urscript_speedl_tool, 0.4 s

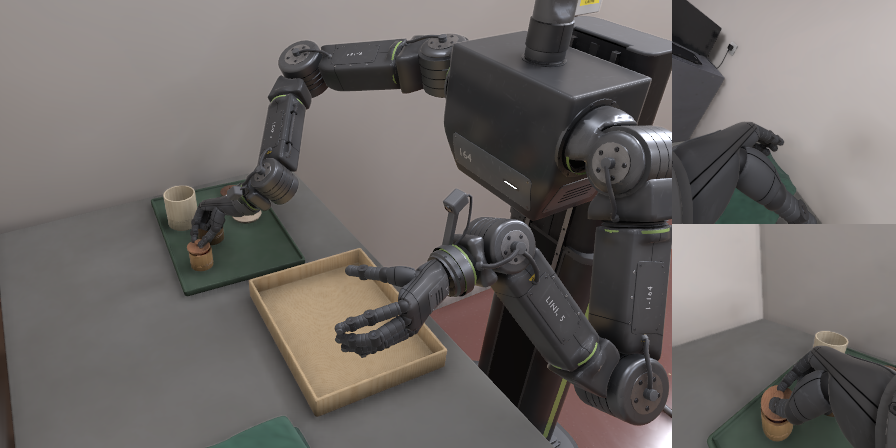R -264 690 927, -44 79 -43, -73 -4 69, 3, tips 14 29 104, 13 51 105, 6 37 56, -8 34 50, -18 34 46. L 20 460 505, -97 19 12, 12 -5 99, 81, tips 13 10 103, 18 -89 104, 3 -89 105, -11 -90 102, -24 -88 86. Base. Camera 758, 1 57 82, 100 -1 0

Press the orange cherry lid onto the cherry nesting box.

speedl(in_tool([-0.016, -0.002, 0.018, 0.00, 0.01, 0.00]), a=5) # right
rq_move(255) # right
set_thumb([0.002, 0.004, -0.001]) # right
set_index([0.001, -0.004, 0.000]) # right
set_middle([0.000, 0.000, 0.000]) # right
set_ring([0.000, 0.000, 0.000]) # right
set_little([0.000, 0.000, 0.000]) # right
speedl(in_tool([0.000, 0.000, -0.002, 0.00, 0.00, 0.00]), a=5) # left
rq_move(0) # left
set_thumb([0.000, 0.000, 0.000]) # left
set_index([0.000, 0.000, 0.000]) # left
set_middle([0.000, 0.000, 0.000]) # left
set_ring([0.000, 0.000, 0.000]) # left
set_little([0.000, 0.000, 0.000]) # left
set_base([0.000, 0.000, 0.000])
